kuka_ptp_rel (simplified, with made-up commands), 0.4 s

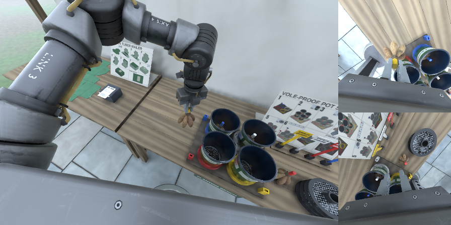R joints 114 9 103 102 69 20 44, 410 -580 341, 0 0 -100, -91 -42 0, 26. L joints 111 -5 -109 94 -67 19 35, 476 -26 319, 0 0 -100, 45 -89 0, 15. Torso joints 823. Base. Camera 125 11 751, 59 9 -80, 14 -99 0

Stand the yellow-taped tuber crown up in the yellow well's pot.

R: PTP_REL {A1 0.01, A2 0.10, A3 -0.08, A4 0.03, A5 0.02, A6 0.01, A7 -0.14}
L: PTP_REL {A1 -0.01, A2 -0.02, A3 -0.03, A4 -0.07, A5 0.01, A6 0.03, A7 -0.05}
L: GRIP(0.0)
SET_base({forward 5.1, left -0.6, turn_left -14.00})
